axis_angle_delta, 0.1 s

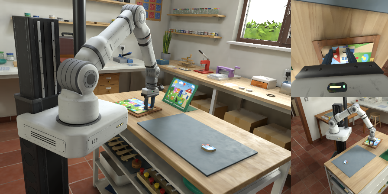R 79 570 31, -1 0 -100, -29 -96 0, 43. Base. Camera 617 -569 507, -42 85 -31, 88 47 8

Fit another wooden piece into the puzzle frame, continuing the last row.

position: 0.0 0.0 -0.1; gripper: 5.3
base: 0.0 0.0 0.0
